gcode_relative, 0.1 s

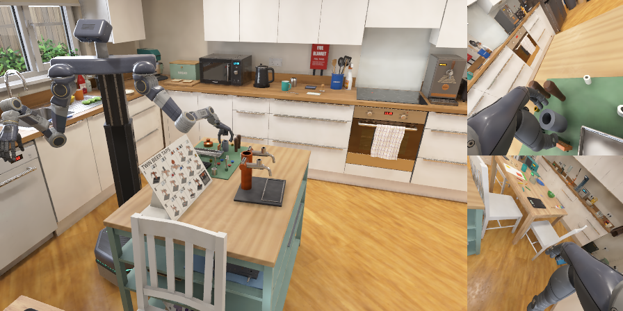R 330 -404 256, 0 0 -100, 100 0 0, 96, tips 15 -12 123, 21 106 124, 4 106 125, -13 107 122, -28 104 102. L -52 668 80, 0 0 -100, 24 -97 0, 59, tips 15 -10 124, 24 -84 125, 6 -84 125, -9 -40 66, -21 -39 60. Base. Camera 1889 331 877, -89 18 -42, 20 98 0

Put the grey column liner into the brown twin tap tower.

T2 G91 G1 X0.0 Y0.0 Z0.0 A0.0 B0.0 C0.0 S59.7
